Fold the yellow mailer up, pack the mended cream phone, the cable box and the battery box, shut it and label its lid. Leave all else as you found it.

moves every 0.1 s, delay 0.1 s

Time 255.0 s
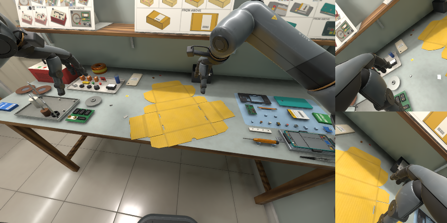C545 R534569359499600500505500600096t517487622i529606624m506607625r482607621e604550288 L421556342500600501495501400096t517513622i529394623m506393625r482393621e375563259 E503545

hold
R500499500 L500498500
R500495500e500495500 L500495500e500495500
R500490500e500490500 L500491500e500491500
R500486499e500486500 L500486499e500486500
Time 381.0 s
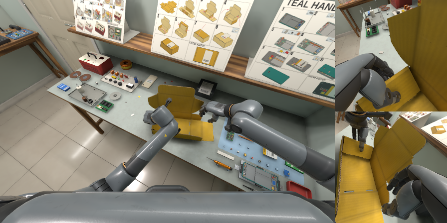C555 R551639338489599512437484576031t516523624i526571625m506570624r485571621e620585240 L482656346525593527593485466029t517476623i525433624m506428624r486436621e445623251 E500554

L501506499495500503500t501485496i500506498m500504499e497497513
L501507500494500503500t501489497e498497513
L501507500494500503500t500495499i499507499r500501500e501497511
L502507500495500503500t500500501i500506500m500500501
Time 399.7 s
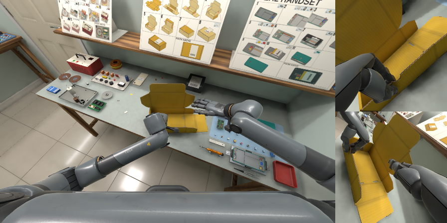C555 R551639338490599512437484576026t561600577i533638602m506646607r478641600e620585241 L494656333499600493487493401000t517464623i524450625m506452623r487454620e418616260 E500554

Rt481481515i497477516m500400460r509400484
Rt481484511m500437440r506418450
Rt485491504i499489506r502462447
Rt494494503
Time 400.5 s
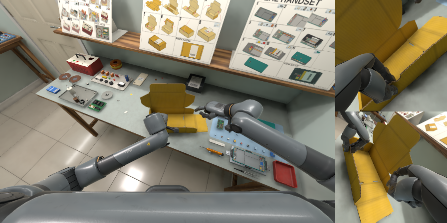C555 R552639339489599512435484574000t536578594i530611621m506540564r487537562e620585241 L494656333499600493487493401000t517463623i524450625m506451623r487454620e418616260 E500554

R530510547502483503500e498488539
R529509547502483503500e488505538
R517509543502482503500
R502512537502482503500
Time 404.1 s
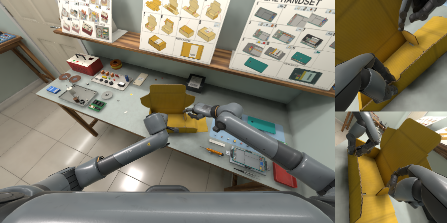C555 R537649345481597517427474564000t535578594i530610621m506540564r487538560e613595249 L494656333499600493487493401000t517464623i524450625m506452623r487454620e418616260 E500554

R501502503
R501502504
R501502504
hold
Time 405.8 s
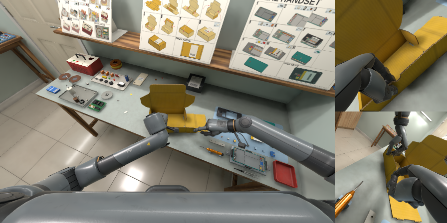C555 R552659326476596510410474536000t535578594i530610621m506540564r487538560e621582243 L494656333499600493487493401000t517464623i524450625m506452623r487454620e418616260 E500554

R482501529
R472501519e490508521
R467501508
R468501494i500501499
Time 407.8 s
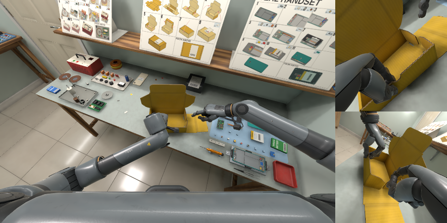C555 R551646338473596502419477555000t535577595i530610621m506540564r487538560e621578251 L494656333499600493487493401000t516464623i524451625m506452623r488454620e418616260 E500554

R529497508490514502500
R519499506493509501500
hold
hold
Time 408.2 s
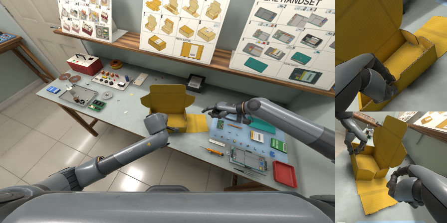C555 R562644340470595494432483572000t535577595i529610621m506540564r487538560e623574249 L494656333499600493487493401000t516464623i524451625m506452623r488454620e418616260 E500554

hold
R500501502
hold
Rt500494507m500500504r500500501
Rt497472523i500499501m500500522r501497514
Rt490443530i500497502m500527552r500510545
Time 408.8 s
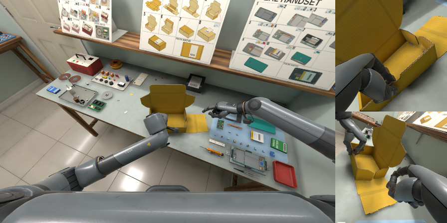C555 R563644340470595494433483572000t535574598i529610621m506539567r487537560e623574249 L494656333499600493487493401000t516464623i524451625m506452623r488454620e418616260 E500554

Rt487428522m500560554r497547560
Rt485438508i500497502m500559537r495564546
Rt489460497m500539510r495560518
Rt494480496m500520500
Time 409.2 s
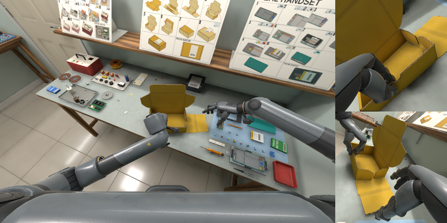C555 R563644340470595494433483572084t521500625i529607623m506593626r484585623e623574249 L494656333499600493487493401000t516464623i524451625m506452623r488454620e418616260 E500554

Rr499514498
hold
R501502504499502502500r500502499 L498514499498500500500
R504503509499508507500e500502498 L498511499498500497500
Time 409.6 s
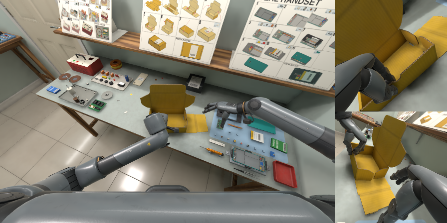C555 R563644340469595494433483572096t517487622i529606623m506607625r482607622e623574249 L494656333500600493487493401000t516464623i524450625m506452623r488454620e418616260 E500554

R505503512498513510500e499505496 L498508499499500495500
R506503512498514511500e498509495 L498505499499500494500
R506503512498514512500 L498502499499500494500
R505503512498514512500 L498499499499500493500
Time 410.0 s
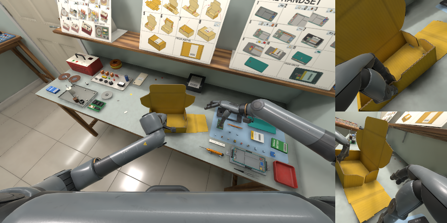C555 R564644344455589499450476583096t517487622i529606623m506607625r482607621e623576246 L494655332507599491486493401000t517464623i524450625m506452623r488454620e416616257 E500554

R505502511498515511500 L498496499500500493500
R505502511498515511500 L498494499500500493500
R504502511498514512500 L498493500500499493500
R505503511498514512500 L499493500500499493500
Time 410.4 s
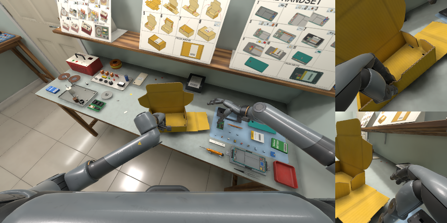C555 R566645350440580508475472593096t517487622i529606623m506607625r482607621e621581244 L493653332517598491486493401000t517464623i524450625m506452623r488454620e413615254 E500554

R506504511498514511500 L499493500500500493500
R505503510498515511500 L499494500499500493500
R502505509499514511500 L499493501500500493500
R495510508501510512500 L499493500500500493500
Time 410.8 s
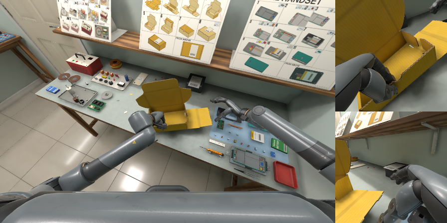C555 R568646355430568520501473596096t517487622i529606623m506607625r482607621e619585242 L493650332527596491486494401000t517464623i524450625m506452623r488454620e411615251 E500554

R493512507503506510500 L499494500500500494500
R496508503502503505500
hold
hold
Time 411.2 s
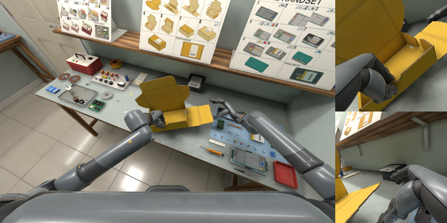C555 R566649357424559527512471595096t517487622i529606623m506607625r482607621e613596240 L493648332533594491485496401000t517464623i524450625m506452623r487454620e409615249 E500554

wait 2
R499500499
R499499498
R499499498
hold
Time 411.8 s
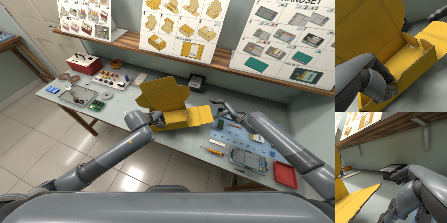C555 R566649357424560527512471595096t517487622i529606623m506607625r482607621e613595239 L493648332533594491485496401000t517464623i524450625m506452623r487454620e409615249 E500554

hold
R485501501500503501500
R470501502500506501500
R464500502500507501500
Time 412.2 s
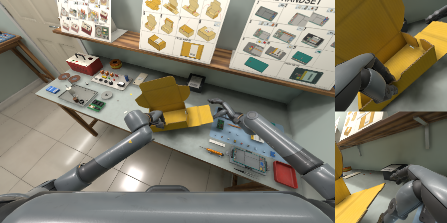C555 R561649357425559529515472595096t517487622i529606623m506607625r482607621e614595240 L493648332533594491485496401000t517464623i524450625m506452623r487454620e409615249 E500554

R469501502500507501500e511469536
R484502501
hold
hold
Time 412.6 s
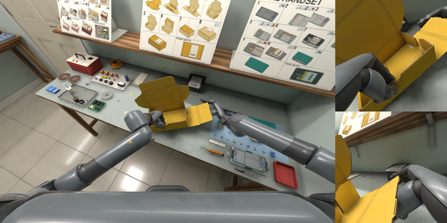C555 R551649358426558535522472593096t517487622i529606623m506607625r482607621e618584251 L493648332533594491485495401000t517464623i524450625m506452623r487454620e409614249 E500554

hold
R495500500500501501500 L502503500500501506500
R490501501501501502500 L504506500500501512500
R489501501501501502500 L505507500501500515500
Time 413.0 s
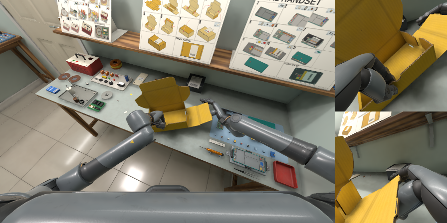C555 R550649358426557536523472593096t517487622i529606623m506607625r482607621e618584252 L493649332527596491485495401000t517464623i524450625m506452623r487454620e410615251 E500554

R490501500501501503500 L504509499501500516500
R489500501501501503500 L504512499501501515500
R490501501500502502500 L502515500500501514500
R494500501 L500512500500500509500
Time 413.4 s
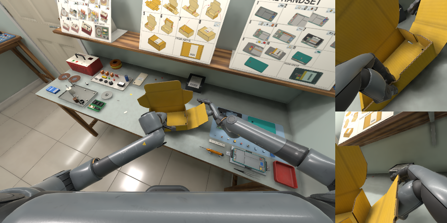C555 R545649359424553537526472592096t516487622i529606623m506607625r482607621e616589251 L494653332505600493486494401000t517464623i524450625m506451623r488454620e415616257 E500554

R498500501500500501500t501500500
Rt502499499
L499503499t505462480i498525487m500510494
Rt502498499
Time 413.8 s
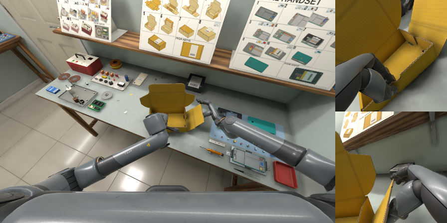C555 R544650359424552538526472592096t515486621i529606623m506607625r482607621e615590252 L494655332500600493487493401000t517464623i524450625m506451623r488454620e418616259 E500554

Rt502497499 L499506500
Rt503496499 L499508500
Rt503497499 L499510500
Rt503499499 L499512499
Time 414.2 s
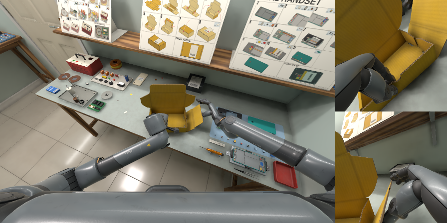C555 R544649359424552538526471592096t516483620i529606623m506607625r482607621e615590252 L494656332500600493487494401000t516464623i524450625m506452623r488454619e418616259 E500554

L498513499
L498514499
hold
L498514499
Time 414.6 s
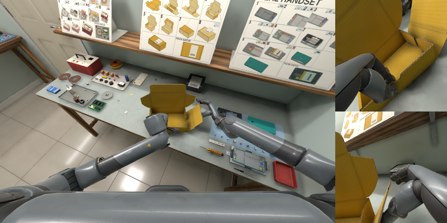C555 R544649359424552538526471592096t517484619i529606623m506607625r482607621e615590252 L494656333500600494487494401000t516464623i524450625m506452623r488454619e418616259 E500554

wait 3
L498515498
hold
hold
R496497501503498502500
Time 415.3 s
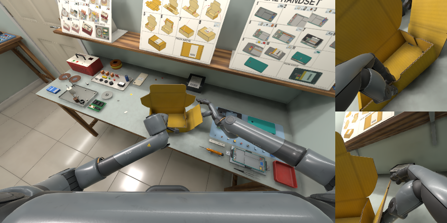C555 R544649359424552538526471592096t517484619i529606623m506607625r482607621e615590252 L494656333500600494487494401000t516464623i524450625m506452623r488455619e418616259 E500554

R490493502507495503500 L498516498
R493494501508495503500e446566451
R499496500505495502500e442556459
R500498498499492500500e474521487
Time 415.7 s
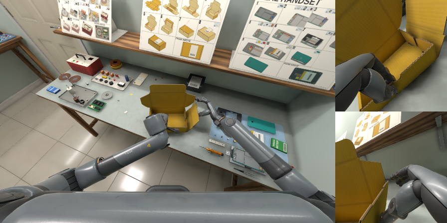C555 R542646359419546537521464591096t517483619i529606623m506607625r482607621e603607240 L494656333500600494487494401000t516464623i524450625m506452623r488454619e418616259 E500554

R491494499494489498500t501500500
R488493500490488497500
R488493497487489498500
R489492493485491499500
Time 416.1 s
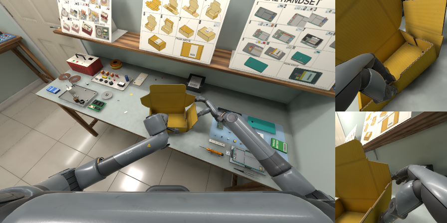C555 R538643357416551519504472596096t517483619i529606623m506607625r482607621e601608241 L494656333500600494487494401000t516464623i524450625m506452623r488455619e418616259 E500554

R490495491483493499500
R494502491482496498500
R496507493482499498500
R495509497481500499500
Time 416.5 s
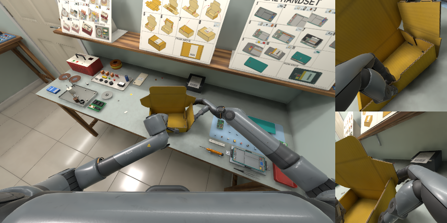C555 R535642352416555498495497600096t517483619i529607623m506607625r482607621e608600247 L494656333500600494487494401000t516464623i524450625m506452623r488455619e418616259 E500554

R495508500485501499500t501500500
R498505502493501499500
Ri500498501
R499502501499500500500
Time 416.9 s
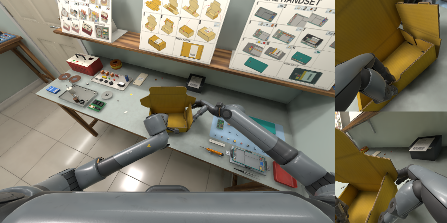C555 R533644351417555489496514599096t517483619i529607623m506607625r482607621e609599250 L494656332500600494487494401000t516464623i524450625m506452623r488455619e418616259 E500554

hold
Rt500500501
Re503496502
Re511484509
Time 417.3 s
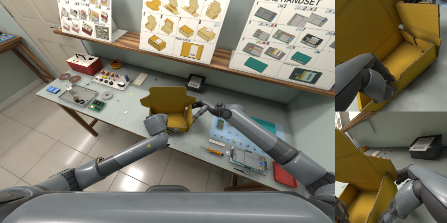C555 R533644351417554489496515599096t516483619i529606623m506607625r482607621e609599251 L494656332500600494487494401000t516464623i524450625m506452623r488455619e418616259 E500554

Rt501500500e516473515
R500502502e515470517
Re512471517
Re509472517
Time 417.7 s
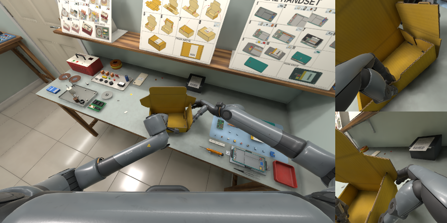C555 R533644351417554488496515599096t517483619i529606623m506607625r482607621e615589256 L494656332500600494487494401000t516464623i524450625m506452623r488455619e418616259 E500554

R500501502e507472517
R501501502500501500500e505473517
Re503475517
R500502502e501483512
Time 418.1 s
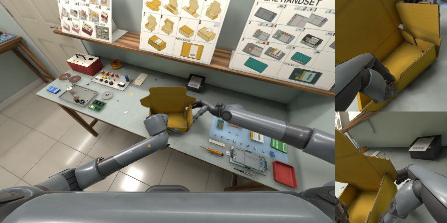C555 R533644351417554489496514599096t517483619i529606624m506607625r482607621e618577264 L494656332500600494487494401000t516464623i524450625m506452623r488455619e418616259 E500554

R496503501499502500500t500499500e499508496
R495503501499506500500e498530478
R494502500499508500500e495537472 Lt506461479m500508495r500502499
R493502500499508500500t500501500e491537472
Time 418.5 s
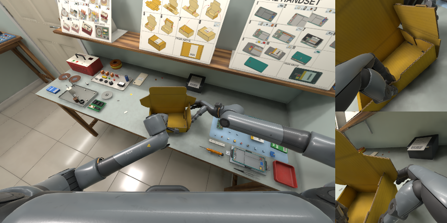C555 R532644351416554493501515599096t516481619i529606624m506607625r482607621e618578263 L494656332500600494487494401000t516464623i524450625m506452623r488455619e418616259 E500554

R491502501500509500500t501502500e485544468
R488503500501513499500e474555460
R488504500504516498500t501501501
R489505500507517497500
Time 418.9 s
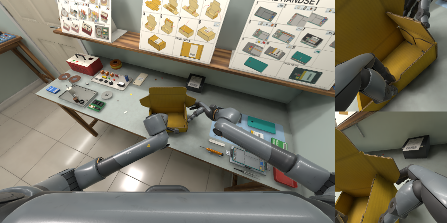C555 R529644351417555507518515597096t516481618i529606623m506607625r482607621e611596250 L494656332500600494487494401000t516464623i524450625m506452623r488455619e417616259 E500554

R490507500509515496500
R490509501512513495500
R491510503513512494500
R493510503513511492500t501504502
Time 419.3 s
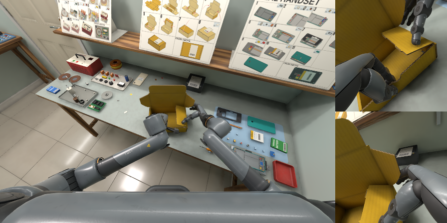C555 R526646351424557532538499593096t516479617i529606624m506607625r482607621e591615233 L494656333500600494487494401000t516464623i524450625m506452623r488455619e417616259 E500554

R496510503510512491500
R500510502505514492500t500504501 L499516498
R504509501500515493500t499503501i500501500e445504483
R506508500496516495500e456500489
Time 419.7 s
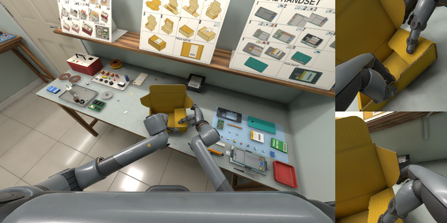C555 R526649352438560550553485583096t518481618i529605624m506607625r482607621e565623222 L494656333500600494487494401000t516464623i524450625m506452623r488454619e418616259 E500554

R507508500494517496500e461499493
R507508499493517498500t498502501e469499496
R507509499492516499500e479499500
R507509499490516500500e486499504
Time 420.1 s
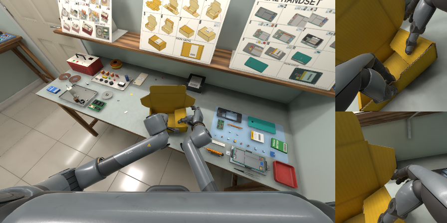C555 R529651351453567557571490570096t517482619i529606623m506607625r482607621e550623219 L495656333501600494487494401000t516464623i524450625m506452623r488454619e418616259 E500554

R506507499492513501500t498502500e492500505
hold
hold
hold
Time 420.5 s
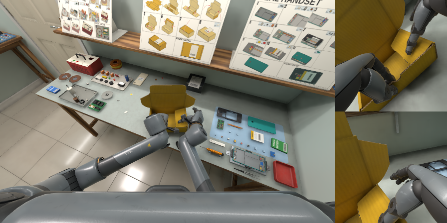C555 R531653350460571557580497560096t517481618i529606623m506607625r482607621e546623220 L495656333501600494487494401000t516464623i524450625m506452623r488454619e418616259 E500554

hold
hold
Rt498502501
hold
Rt498507504i500496501m500499500r500499500 Lt505465483i498522489m500508496r500502499
